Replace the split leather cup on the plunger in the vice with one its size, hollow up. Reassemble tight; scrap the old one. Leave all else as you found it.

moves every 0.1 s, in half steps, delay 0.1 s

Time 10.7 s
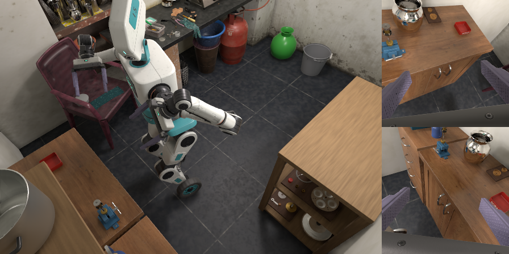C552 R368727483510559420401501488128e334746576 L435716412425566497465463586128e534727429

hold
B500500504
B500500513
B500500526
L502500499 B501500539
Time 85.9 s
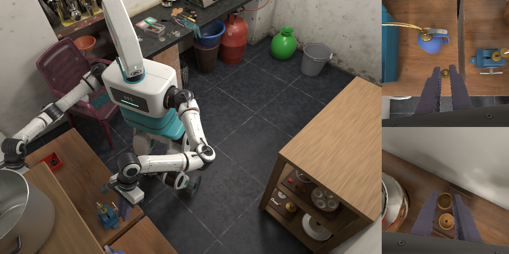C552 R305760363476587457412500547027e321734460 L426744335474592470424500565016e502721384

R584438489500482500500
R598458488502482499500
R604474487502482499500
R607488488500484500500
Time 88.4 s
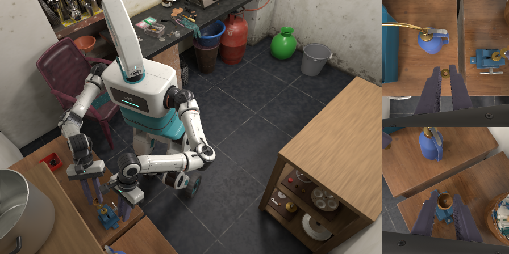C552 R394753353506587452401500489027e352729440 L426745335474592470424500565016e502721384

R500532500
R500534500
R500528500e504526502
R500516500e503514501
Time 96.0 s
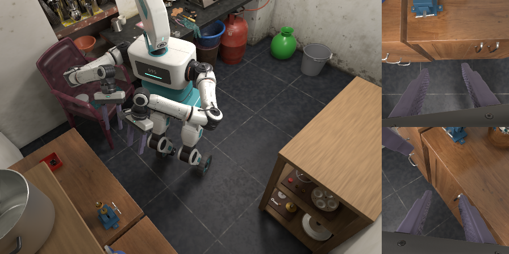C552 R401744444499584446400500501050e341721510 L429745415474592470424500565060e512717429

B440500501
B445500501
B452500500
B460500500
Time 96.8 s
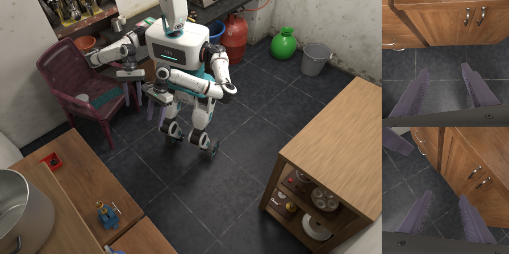C552 R418744478499584446400500501050e360721546 L446745449474592470424500565060e531717466

B497500513
B494500526
B490499539
R504498500 L504498500 B486499551
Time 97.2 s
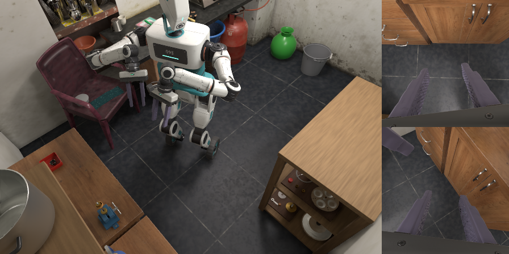C552 R425744476502584446400500495050e362721544 L454746449476592469421500561060e536717470

B483499561
R503500501 B481499568
B480499572
B480499574
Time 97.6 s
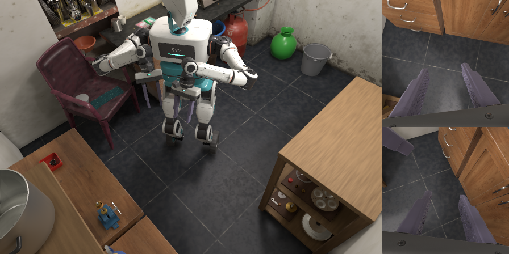C552 R449744475512584447403500476050e373721530 L483745454482592465410500545060e558717488

R500500500 B481499574
B482499570
B483499564
B485499556
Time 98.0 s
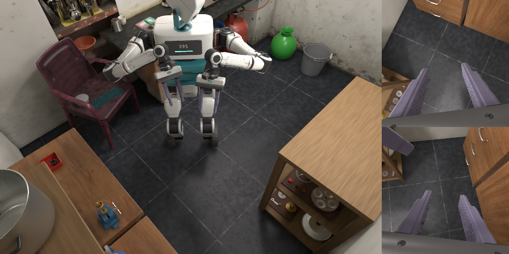C552 R476744479523584451410500456050e391721516 L514745466490592461403500524060e580717516

B488499546
B491499534
R497500499 B495500521
L497500499
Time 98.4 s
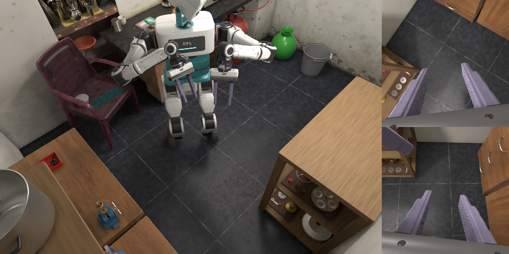C552 R491744484529584455417500445050e403721509 L530745476495592460401500512060e590717537

R496500498 L496502498
hold
L500500500
R501500502
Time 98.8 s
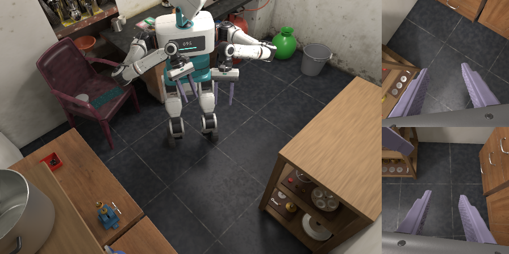C552 R491744484530584455417500444050e404721509 L530746476495592461401500511060e591717538

hold
hold
hold
L498504501503500501500
L494516506507502503500
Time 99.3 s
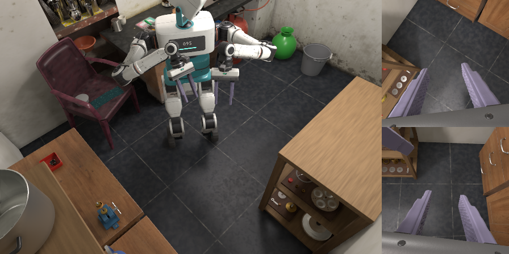C552 R491744484530584455417500444050e404721509 L530746476495592461401500511060e591717538

L487530513513506506500
L479544519521508511500
L471554526527510514500
L465564535535512519500
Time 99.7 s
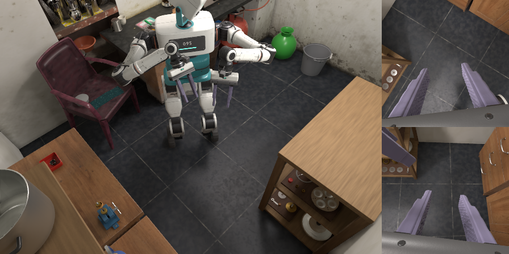C552 R491744484530584455417500444050e404721509 L527753479488595472401492515060e590720538

L457568544540514525500
L450570553543516530500
L444568559547516535500
L438562565551514542500e488562503
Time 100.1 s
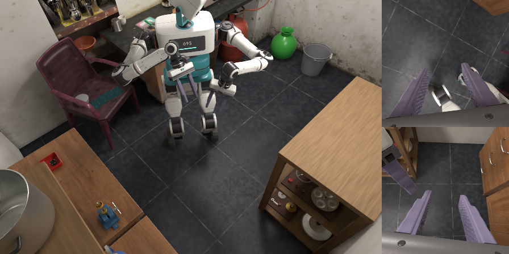C552 R491744484530584455417500444050e404721509 L517768489468595505407468519060e588730536

L432552566553512550500e486568508
L432540561553508557500e484574512
L433528556553502562500e480580517
L437516542553494566500e480582526
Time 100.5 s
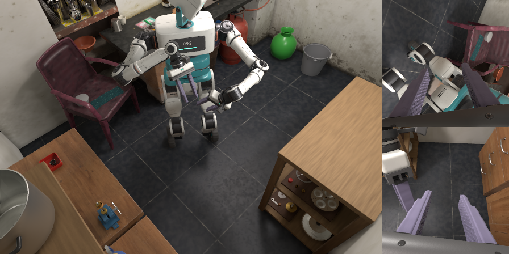C552 R491744484530584455417500444050e404721509 L502779503437566542429429505060e585744538

L445508521552484572500e478586534
L456498489552468572500e479586543
L475490445554448568500e482584552
L501494408559434560500e484580563
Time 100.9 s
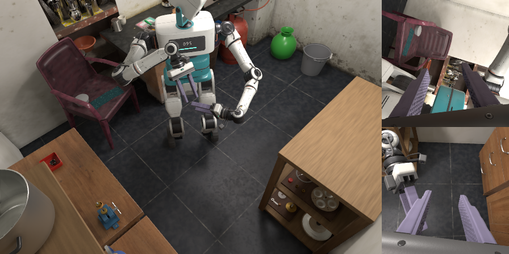C552 R491744484530584455417500444050e404721509 L491779505409506542477410464060e580763545

L538516387565426554500e485576569
L576550378568422552500e485570576
L613592384573420548500
L645634404575420544500
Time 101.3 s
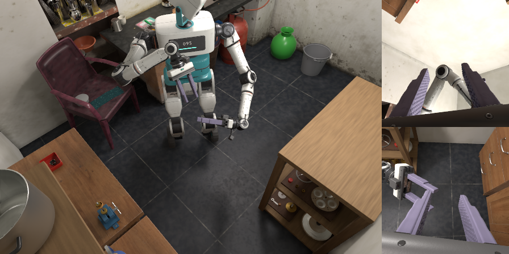C552 R491744484530584455417500444050e404721509 L503787480410461479541441431060e576779559

L672672437576420538500
L689706481577422536500e486542594
L696730532578424533500e488534593
L696742583576424529500e485526595
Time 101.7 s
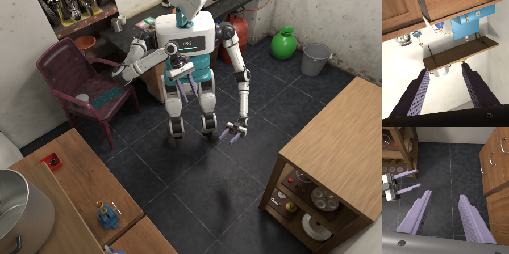C552 R491744484530584455417500444050e404721509 L540827471453473416588496452060e572791578

L692736628573424524500e481520593
L680712651566426517500e479514582
L659678662558430507500e478510569
L632650668553438503500e479506559
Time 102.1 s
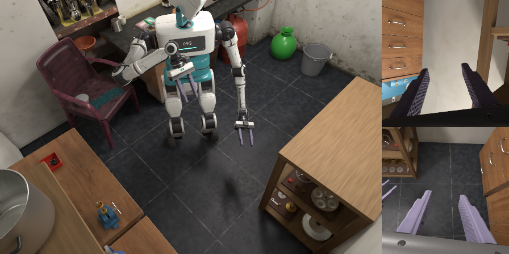C552 R491744484530584455417500444050e404721509 L581875500507518402597522511060e568795597

L606630674549444504500e480504552
L584612676545452506500e481502546
L559594670542458508500e483500542
L541576659537464508500
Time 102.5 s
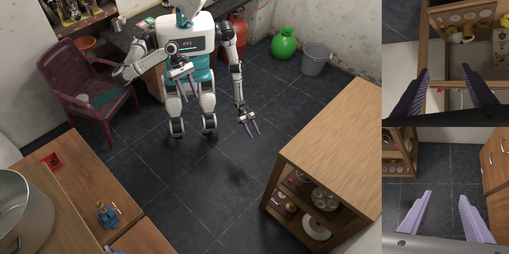C552 R491744484530584455417500444050e404721509 L602902539540551424584513553060e564796608

L528562641532470507500
L518548620525476506500
L509534597520482507500
L505522571515486505500
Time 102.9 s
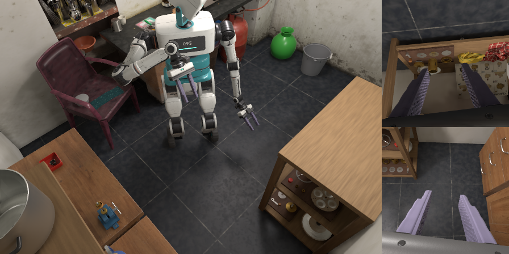C552 R491744484530584455417500444050e404721509 L608915568551568447570503571060e561796615

L502514543508492502500
L500506516504496500500
hold
hold
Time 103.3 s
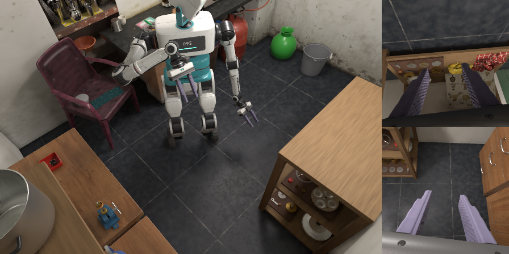C552 R491744484530584455417500444050e404721509 L608917576552572454566500575060e559795617

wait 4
L501500497
hold
hold
hold
R500502500 L500502500e507500500
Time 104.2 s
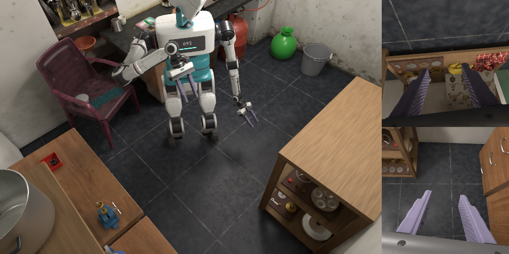C552 R491744484530584455417500444050e404721509 L608917576552572454566500575060e559796617

R500508500e500508500 L500508500e507506500
R500516500e500516500 L500518500e503516501
R500524500e500524500 L501526502e501524502
R500532500e500532500 L500532500e499532503
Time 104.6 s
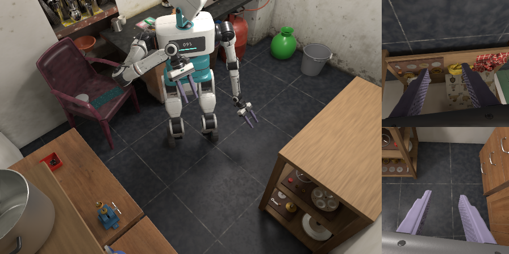C552 R491746484530584455417500444050e404723509 L608919576552572454566500575060e560797617

R500538500e500540500 L500538500e499538503
R500544500e500544500 L500546500e500544493
R500550500e498548501 L501552502e500548477
R500554500e498550501 L502554499e497550464
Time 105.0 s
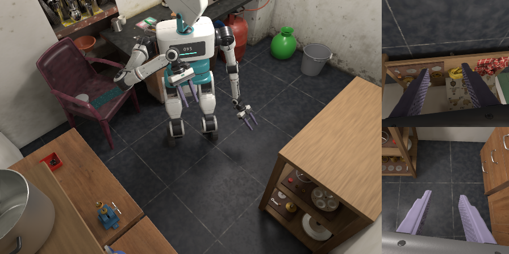C552 R491754484530584455417500444050e404731509 L608928576552572454566500575060e560806616

R500550500e498548501 L499550498e497548476
R500544500e500542500 L500544500e500542496
R500540500e500540500 L500542500e500540504
R500540500e500542500 L500542500e500542504
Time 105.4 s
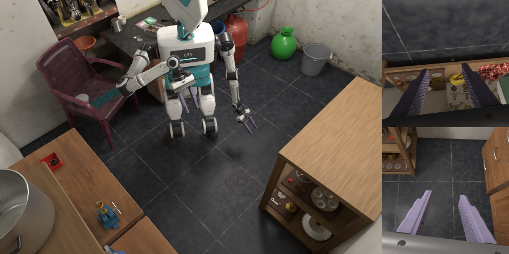C552 R491765484530584455417500444050e403741509 L608938576552572454566500575060e560816612

R500542500e500544500 L500544500e500542500
R500544500e500544500 L500544500e499542498
R500542500e500542500 L500542500e501540506
R500542500e500542500 L500542500e500542504
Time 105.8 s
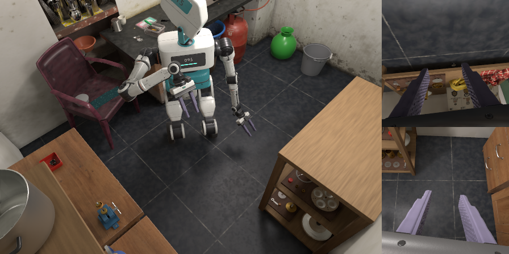C552 R491775484530584455417500444050e404751509 L608948576552572454566500575060e560826612

R500544500e500544500 L501544502e499544494
R500542500e500542500 L500542500e500542500
R500542500e500542500 L499544498e500542496
R500540500e500542500 L500542500e500542504
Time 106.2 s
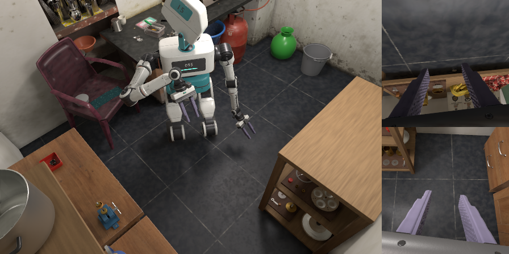C552 R491784484530584455417500444050e404760509 L608957576552572454566500575060e560835612

R500544500e500542500 L500542500e501542502
R500540500e500540500 L501540502e501540506
R500542500e500542500 L500542500e500542500
R500542500e500544500 L500544500e500542496
